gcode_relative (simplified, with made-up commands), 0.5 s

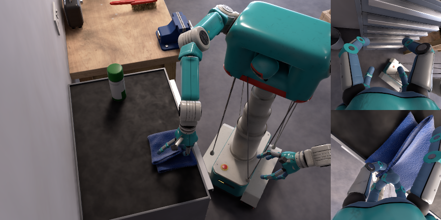R 631 -128 1013, 14 3 -99, -72 -69 -12, 3, tips 0 -6 121, 97 0 107, 0 11 121, 18 0 80. L 507 162 971, 24 -70 -67, -10 -70 70, 91, tips 0 52 123, 52 0 123, 0 -52 123, -52 0 123. Camera 1237 147 2109, -53 -31 -79, -51 86 0

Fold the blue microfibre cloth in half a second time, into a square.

T1 G91 G1 X4.5 Y9.6 Z-3.8 A0.2 B0.1 C0.0 S0.0
T2 G91 G1 X0.0 Y0.0 Z0.0 A0.0 B0.0 C0.0 S91.2
